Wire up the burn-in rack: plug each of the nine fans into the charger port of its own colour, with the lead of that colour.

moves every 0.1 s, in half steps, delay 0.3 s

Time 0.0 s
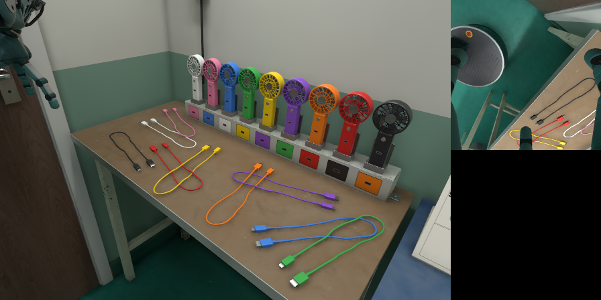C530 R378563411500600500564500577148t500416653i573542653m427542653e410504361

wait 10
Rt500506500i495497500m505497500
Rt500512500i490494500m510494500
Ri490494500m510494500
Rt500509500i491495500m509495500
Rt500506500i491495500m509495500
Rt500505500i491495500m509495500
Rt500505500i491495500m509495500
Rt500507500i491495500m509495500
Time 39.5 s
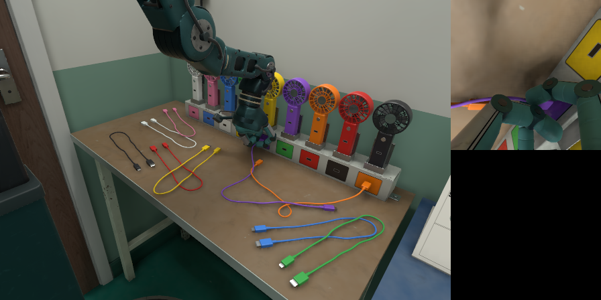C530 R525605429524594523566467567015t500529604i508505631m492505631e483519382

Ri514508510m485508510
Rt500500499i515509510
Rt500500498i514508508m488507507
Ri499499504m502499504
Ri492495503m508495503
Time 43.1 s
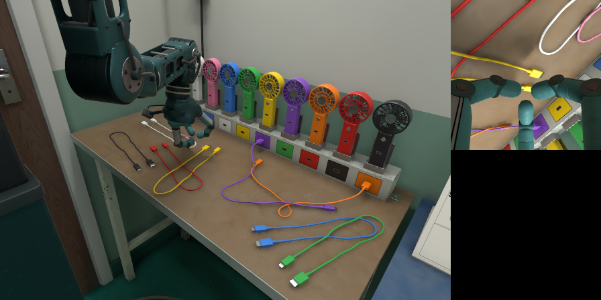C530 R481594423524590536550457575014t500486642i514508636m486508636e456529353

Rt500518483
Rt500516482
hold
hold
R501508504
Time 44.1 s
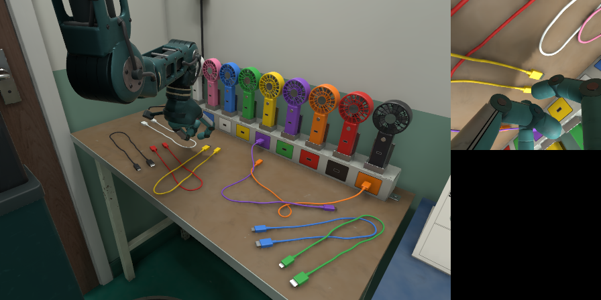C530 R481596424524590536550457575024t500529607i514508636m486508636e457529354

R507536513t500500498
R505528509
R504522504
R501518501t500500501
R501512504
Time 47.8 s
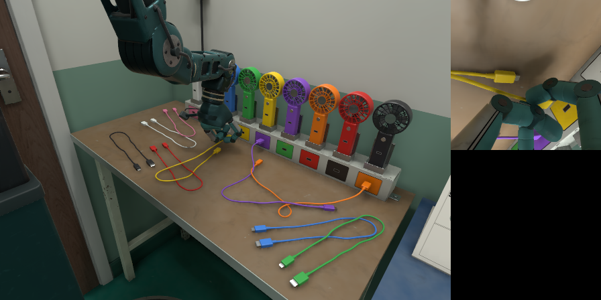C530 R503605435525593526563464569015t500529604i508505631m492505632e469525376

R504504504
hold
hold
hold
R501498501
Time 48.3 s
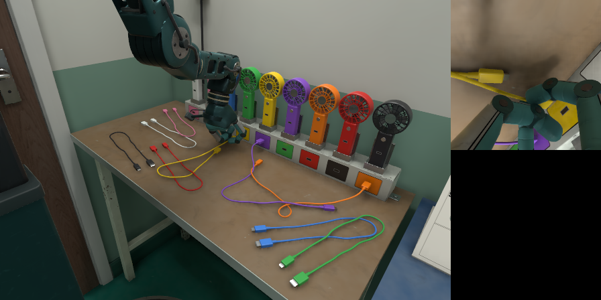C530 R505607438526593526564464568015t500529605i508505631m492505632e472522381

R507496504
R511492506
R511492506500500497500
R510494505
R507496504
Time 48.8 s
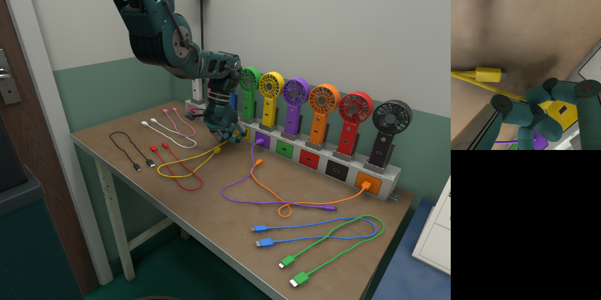C530 R506606438526593526563464568015t500529604i508505631m492505632e472522382

R508496506500502500500
R507498507
R507500507
R506500506
R504500504
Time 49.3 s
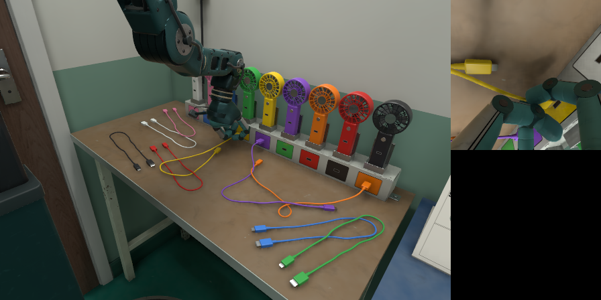C530 R508605440527593525564463568015t500529605i508505631m492505632e474521383

R504500504
R504500504
R506498506
R510498510
R514500515
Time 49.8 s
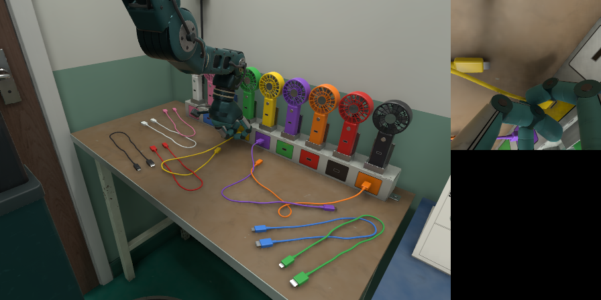C530 R510605441527593525564463568015t500529604i508505631m492505632e475520385

R518500519
R521496522
R518496519
hold
R507496507
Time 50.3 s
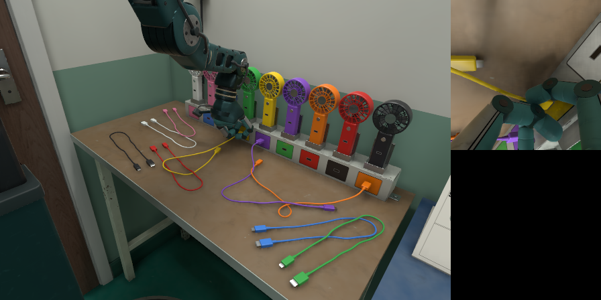C530 R511605443527593525564464568015t500529605i508505631m492505631e477518388

R500496500
R499498499t500500501
hold
Rt500500502
hold
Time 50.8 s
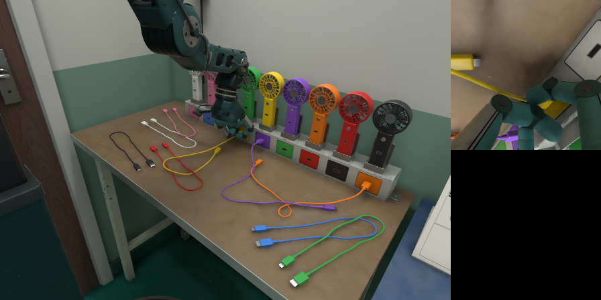C530 R511605443527593526564463568015t500529604i508505631m492505631e477518387

Ri506503507m494503507
Rt500500499i515508510m485509510
Rt500500498
Ri516509508m484509508
Ri508504506m495503505
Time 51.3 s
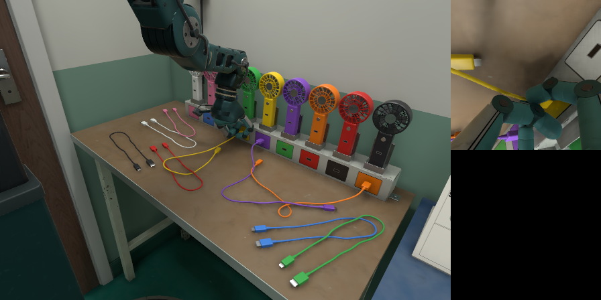C530 R511605442527593525564463568017t500529607i509505633m491505633e476519387

Ri495497503m506497503
Rt500500501i492495503m508495503
Rt500500502i492495503m508495503
Ri494497503m505497503
Ri498499503m502499503
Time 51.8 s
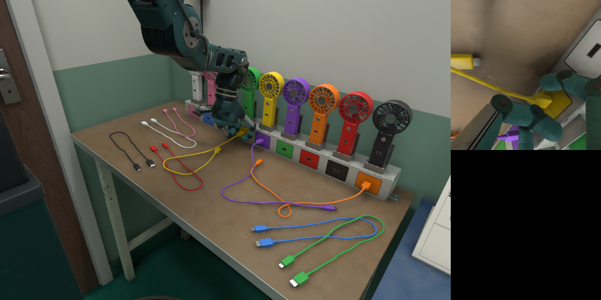C530 R511605443527593526564463568033t500529605i520512645m480511645e476519387

Ri500500504m499500504
Ri503502504m497502504
hold
R499498499t500489511i514508500m486508500
R497482497t500463527i513507490m487507490
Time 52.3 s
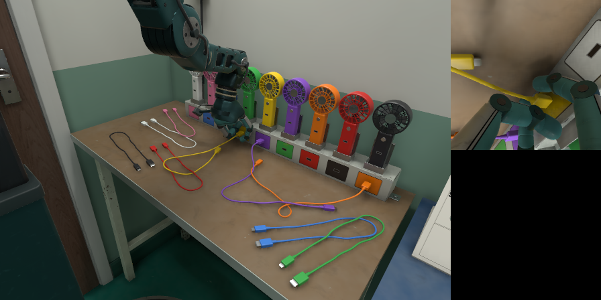C530 R511605443527593526564463568030t500530606i517510651m483510651e476519387

R494466494t500456528i508505485m492505485
R483458485500498500500i502501487m499501487
R468458478500494500500i495497493m505497493
R447454476500486500500i492495498m508495498
R427452481501474499500i490494499m510494499
R415460503504458499500i495497500m505497500
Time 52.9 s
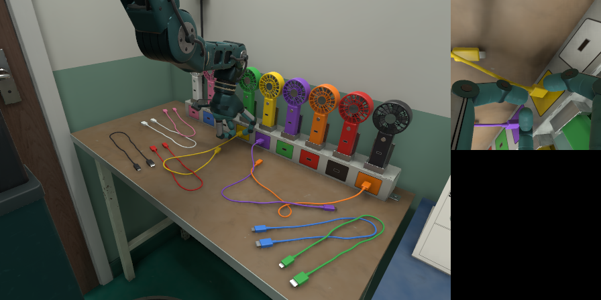C530 R510599441527593526563463568033t500489635i527516639m473516639e474521383

R410472524504446499500t500505497i496497496m504497496
R414480540504440499500t500499500i498499500m502499500
R418482545506440497500t500499499i497498499m503499499
R420482546506440500500t500504497i490494495m510494495
R420482546504440502500t500499501i500500501m500500501
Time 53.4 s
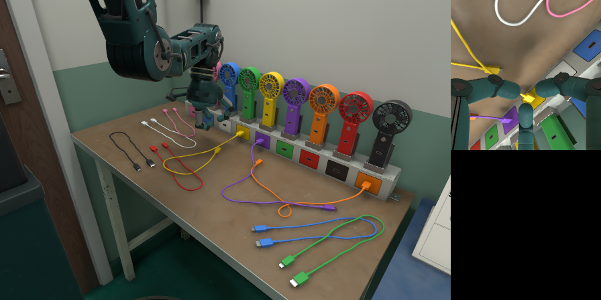C530 R491588440519592534541461582021t500485636i518510636m482510636e464526373

R418482547501440501500t500500501i499499500m501499500
R420482546501440501500t500504498i494497497m506497497
R419482549499440501500t500498501i500500502m500500502
R421482547499442501500
R419482549500442500500
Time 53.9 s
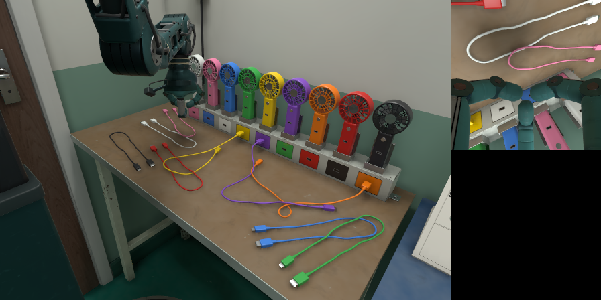C530 R469584452498590543493457590014t500485635i514508635m486508635e460525378

R421482545501442501500
R435484536501452501500
R453488528501466501500
R468494519501476501500
R480496511501484501500
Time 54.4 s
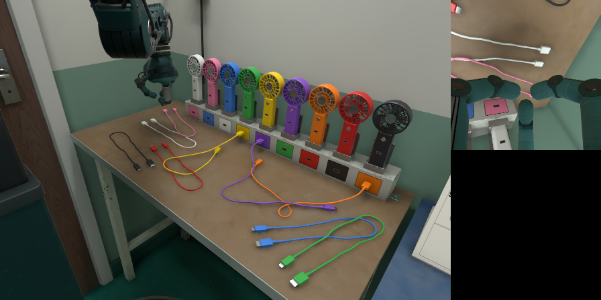C530 R447579464476591535448458574015t500484636i513508636m487508636e454520391

R491496505
R497498503500498500500
R500500500
hold
hold
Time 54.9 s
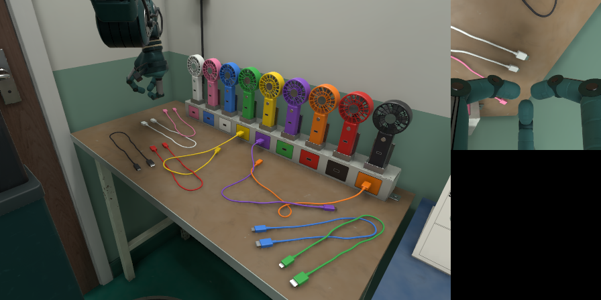C530 R439577468469590530434457562015t500484636i513508636m487508636e452517396

R500510500e500510500
R500526500e500526500
R500542500e500540500
R500552500e501544501
R500552500e501544501
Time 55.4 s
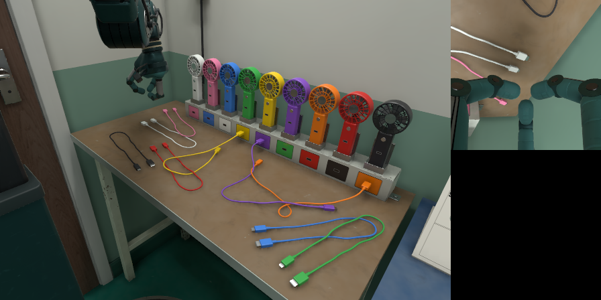C530 R439579468469590530434457562015t500483636i513508636m487508636e452517396

R500548500e501542501
R501540499e500542500
R501532499e500542500
R500516500e500532500
hold
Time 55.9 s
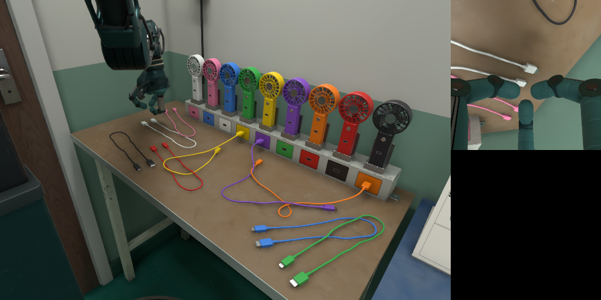C530 R439592468469590530434457562015t500483636i513508636m487508636e452530396

hold
hold
R501502499
Rt500500505
Rt500509508
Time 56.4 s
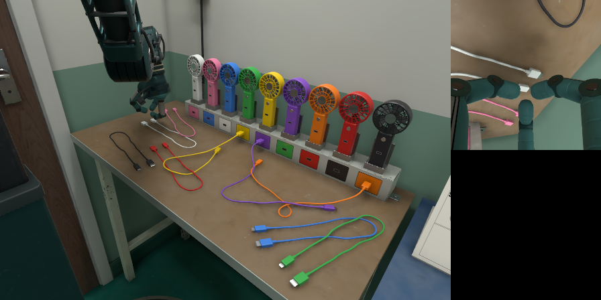C530 R438594469469590530434457562015t500483636i513508636m487508636e452534396

Rt500514501
Rt500522489
Rt500523483
Rt500521481
Rt500519481
Rt500516482
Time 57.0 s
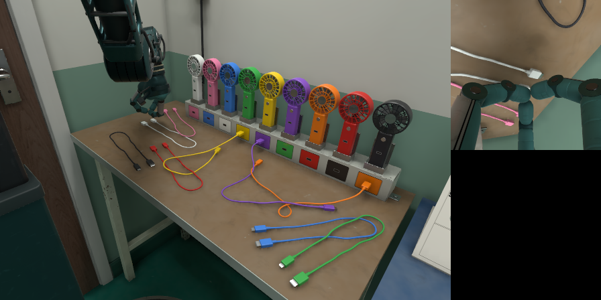C530 R439595468469590530434457562005t500501635i514508636m487508636e452534396

Rt500513486
hold
hold
R497508503
R494516506t500500499
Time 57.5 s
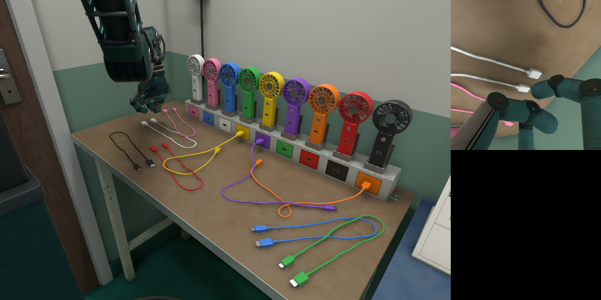C530 R439595468469590530434457562023t500528609i514508637m486508637e452534396

R490526510499500501500
R490532512
R488538514500502500500t500500499
R487542512t500499498
R488536511
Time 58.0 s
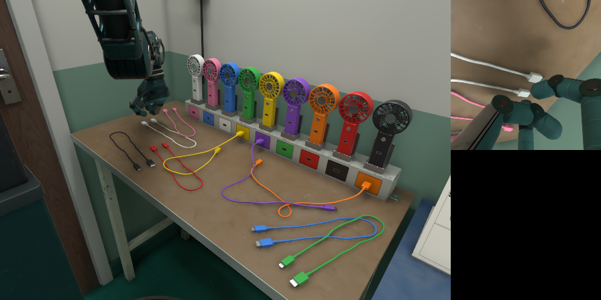C530 R437599470468590529435457562024t500530606i514508637m486508637e451533398

R493528507
R497522503
R499518501t500501501
R497510503t500501502
R494506506
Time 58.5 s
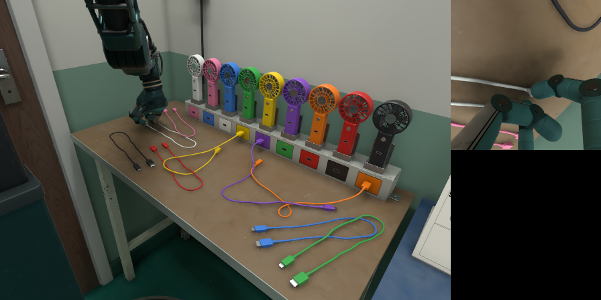C530 R435608472469590530435457562024t500529604i514508637m486508637e449529404

R494502506
R494500506
Rt500500499
Rt500499498
hold
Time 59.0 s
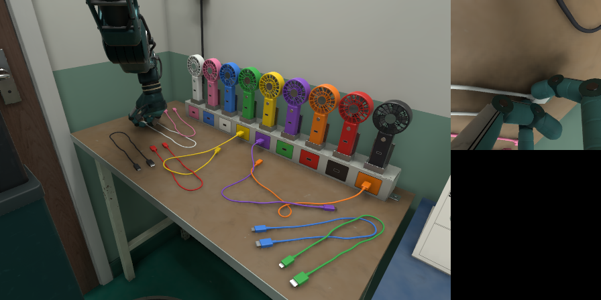C530 R434610474469590530435457562024t500530606i514508637m486508637e449527406

hold
Ri492495501m508495501
Rt500500501i487492489m513492489
Rt500501502i487492488m513492488
Ri487492487m513492487
Ri487493487m513493487
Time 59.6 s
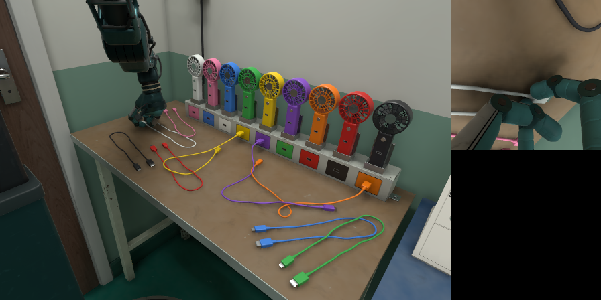C530 R433610474469590530435457562019t500529604i511506637m489506637e448526407

Ri488493487m512493487
Rt500500498
Rt500499498
hold
hold
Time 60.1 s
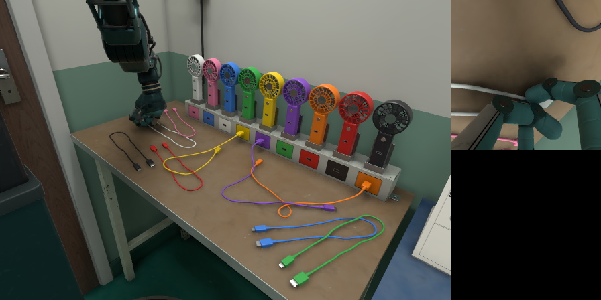C530 R433610474469590530435457562015t500530606i508505632m492505632e448526407

R500496500
R500492500
R501484499
R504476499500502500500
R510460493500510500500
R519450488500518500500
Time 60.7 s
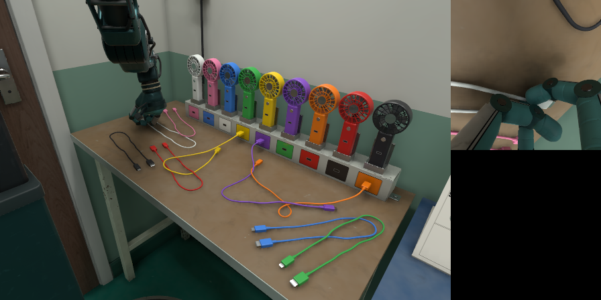C530 R433609474469590530435457562015t500529604i508505631m492505632e448527406

R535454478500530500500
R548466469501542501500
R555480465501548501500
R555488465501550501500
R555494468503550503500
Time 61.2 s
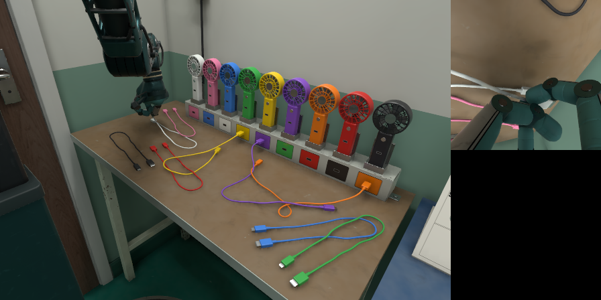C530 R439598471474590535446457572015t500529604i508505631m492505632e451532399

R553498466506550503500
R555500465506550500500
R555500465506550500500
R553502466506548500500
R555502467504548499500
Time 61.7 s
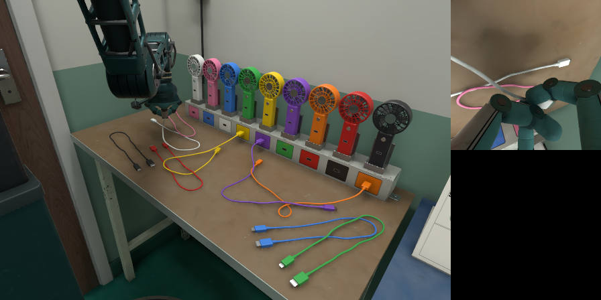C530 R454596462491588546484453587015t500529604i508505631m492505632e456539386

R553502469501550499500
R553504469500550500500
R555508467497550500500
R556512469496548501500
R559520475491548503500
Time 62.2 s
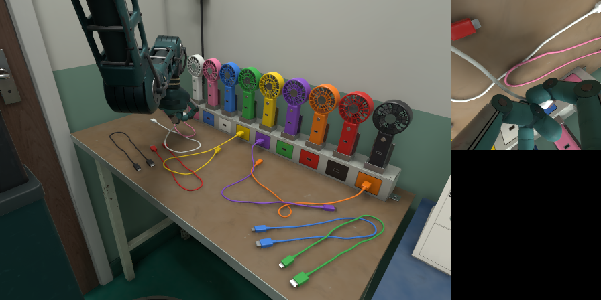C530 R469596453513587548523450584015t500529604i508505631m492505632e458543376

R560528482489546505500
R555532500488534508500
R545532515491518508500
R533524521493508507500
R522516518
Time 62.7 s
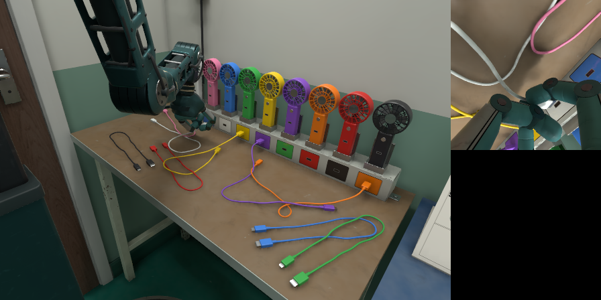C530 R484601447528590533557457570015t500529604i508505631m492505632e461543375

R512510513497500503500
R507506507
R504502504499500501500
hold
hold
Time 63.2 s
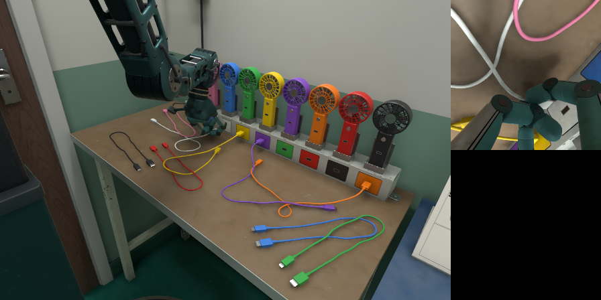C530 R491607451526593527563463568015t500529604i508505631m492505632e467539384

hold
R506496503
R508492506500500497500
R511490509
R511492509500502497500
R511494509
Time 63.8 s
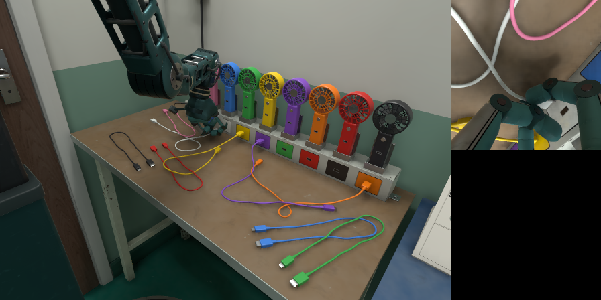C530 R492607451525593526563464568015t500529604i508505631m492505632e467539386

R508498506
R506500506
R506500506
R506498506
R506500503
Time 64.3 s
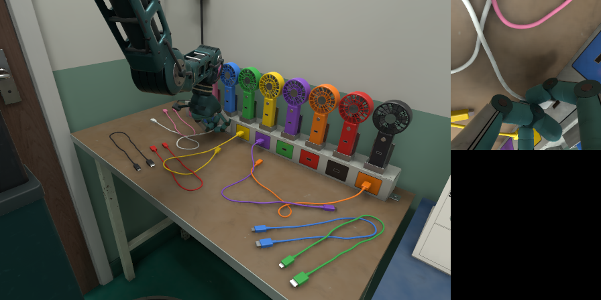C530 R494605453527593526563462568015t500529604i508505631m492505632e468537388

R504500504
R506500506
R510498510
R514498515t500501502
R518498519t500501500
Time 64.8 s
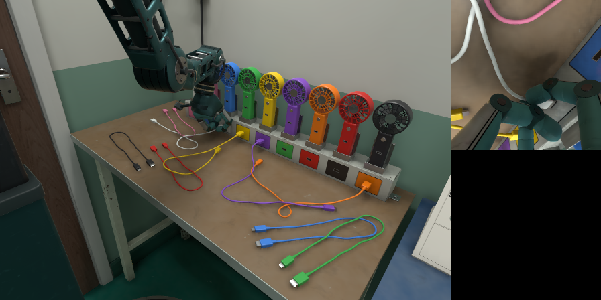C530 R496605455527593526563463568015t500529604i508505631m492505631e469536390

R521498522t500500499
hold
hold
R506498506t500500501
R499498499
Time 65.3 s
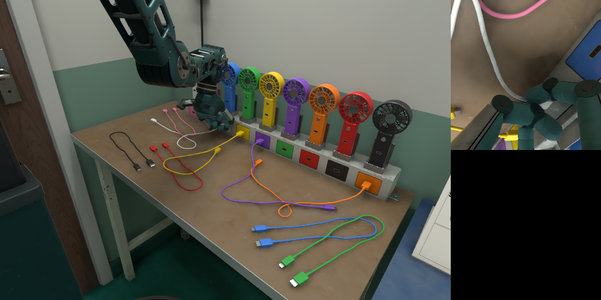C530 R497605456527593525563463568015t500529605i508505630m492505631e471535393

R497498497
hold
hold
R499498499t500500501i505503507m495503507
Rt500500499i515508510m485508510
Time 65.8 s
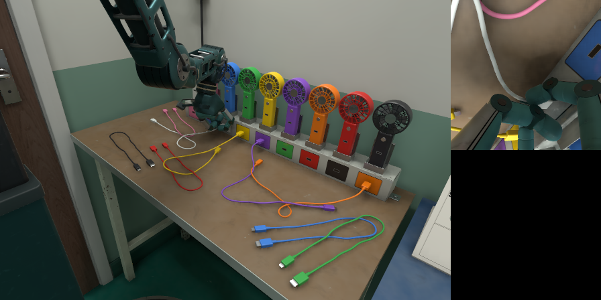C530 R497605456527593526563462568015t500529605i508505631m492505631e470536391

hold
Ri516509509m484509509
Ri505503506m496502506
Rt500500501i494497503m506496503
Ri492495503m508495503
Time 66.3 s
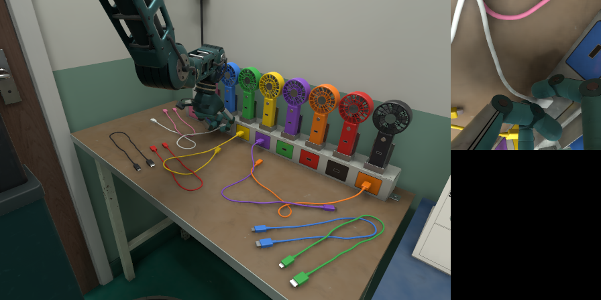C530 R497605456527593526563462568030t500529604i518510639m482510639e470536391

Rt500500502i492495502m508495502
Ri495497503m504498503
Ri498499503m501499503
Ri501500504m499501504
Ri503502504m497502504
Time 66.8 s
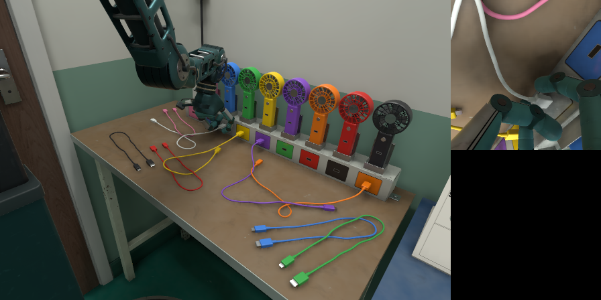C530 R497605456527593526563462568029t500529605i517510646m483510646e470536391

R500498500t500489515i488493489m513493489
R497482497t500468528i491495486m510494486
R494466494501500499500t500461527i497498487m503498487
R486458483509500492500t500465517i504503491m495503491
R481454468517504483500t500475510i505503494
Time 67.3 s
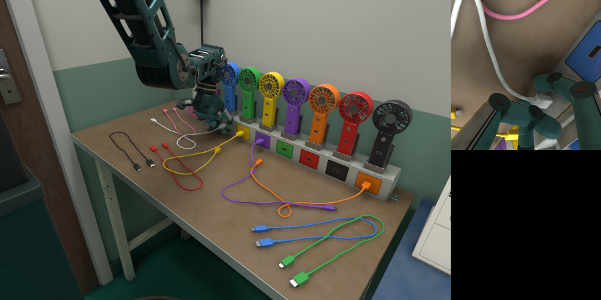C530 R497605456527593526563462568025t500528609i515509649m484509649e470536391

R485458440522516479500t500488504i503502498m497501498
R499460424523530478500t500497500i501501501m499500501
R532474417516544482500i500500502
R560488424510554490500
R573498428504560496500
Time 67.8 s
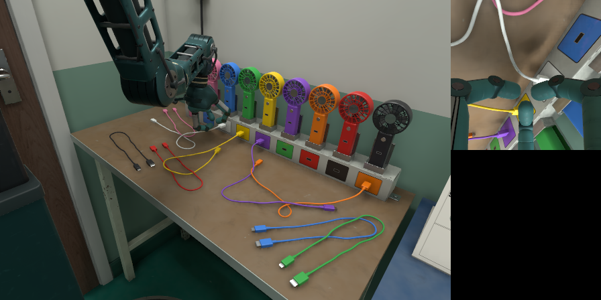C530 R494594447539585534563448558017t500483637i514508635m486508635e462544372

R571500427503562500500
R567500420503560500500
R563500415503560500500
R559502414503560500500
R559500414503560500500
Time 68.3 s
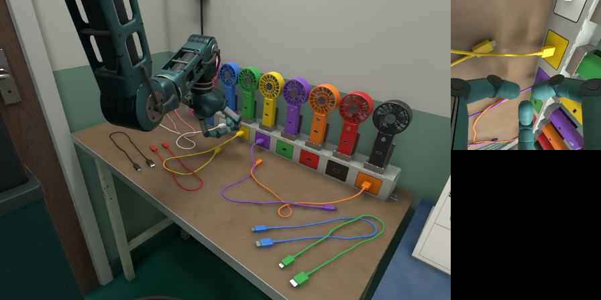C530 R508591429557580518577440522016t500483636i514508636m486508636e461546363

R557502415503560500500
R555502418503560500500
R552502418503560500500
R549502418503558500500
R542502416503558500500
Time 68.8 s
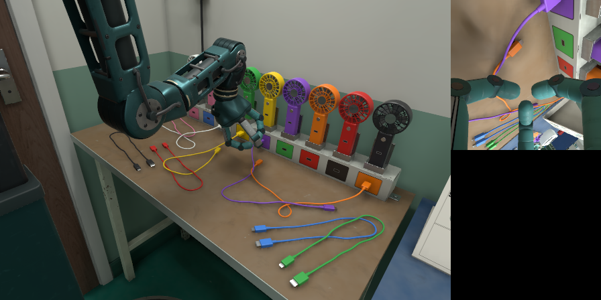C530 R524591406558581489578441477016t500483636i514508636m486508636e462546359

R536502416503560500500
R532502415504560502500
R528502413504558502500
R521502414504558502500
R516502418504558502500
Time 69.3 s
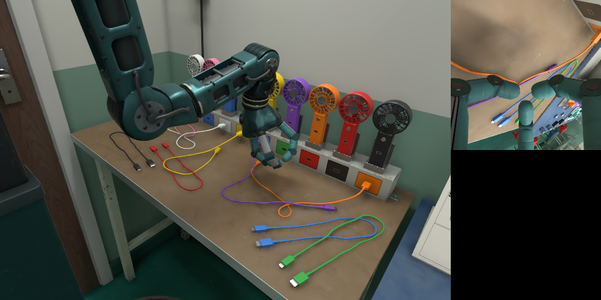C530 R536592383544582463555443439016t500483636i514508636m486508636e466546358

R512504420504560502500
R511504421504560502500
R510502427504558502500
R510502432504558502500
R510504438504558502500
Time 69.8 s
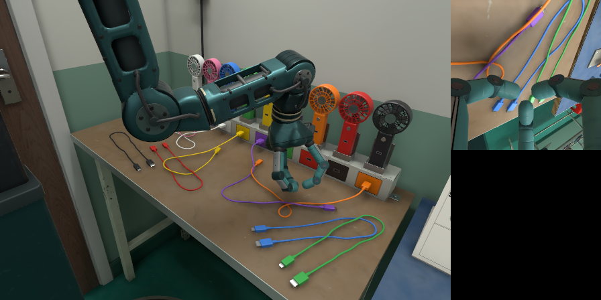C530 R541593361518585450516448416016t500483636i514508636m486508636e471545356

R511504442504558502500
R510504447506558500500
R507502449506558500500
R506502451507558502500
R503502453507556502500
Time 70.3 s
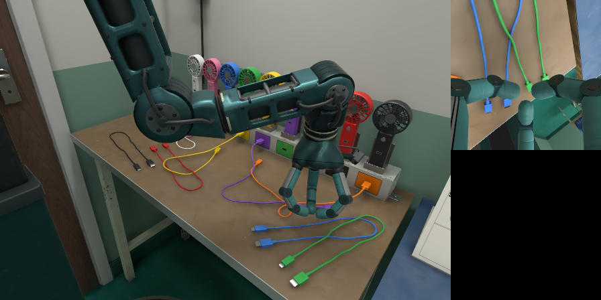C530 R543594343489587452471451417016t500483636i514508636m486508636e478544353

R502502462506546500500
R501500475504534499500
R500500483501522499500
R500500489501514499500
R500500494500508500500
